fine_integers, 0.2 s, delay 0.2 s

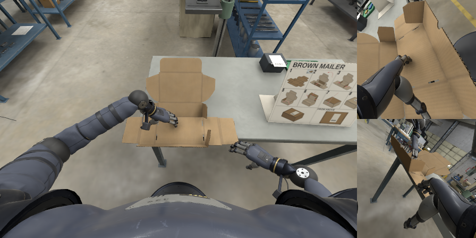R 298 -276 807, 25 28 -93, 64 67 37, 94, tips 15 -15 122, 21 93 125, 4 95 125, -12 94 121, -28 95 107. L 442 96 822, -5 25 -97, -22 94 26, 96, tips 16 37 107, 21 -129 107, 5 -130 108, -13 -131 104, -31 -125 83. Base. Head 0 59. Camera 115 0 1439, 52 0 -85, 0 -100 0
29822,-27557,80659,10982,27542,5350,9362,1495,-1451,12159,2064,9346,12531,440,9476,12501,-1201,9401,12149,-2773,9460,10721,44224,9617,82193,3501,-30696,-4076,9600,1552,3660,10665,2106,-12932,10742,475,-12955,10823,-1281,-13095,10438,-3096,-12522,8313,0,0,0,14,10228

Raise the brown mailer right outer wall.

28173,-27942,72876,7009,27716,8599,7579,1501,-97,12463,2066,8947,12555,391,8976,12504,-1201,8913,12148,-2772,9063,10861,44276,9961,81358,3594,-30401,-4856,9600,1488,3652,10657,2098,-12934,10742,-76,-13032,11010,-1260,-13117,10418,-3111,-12506,8332,2,-5,-4,-1,10225
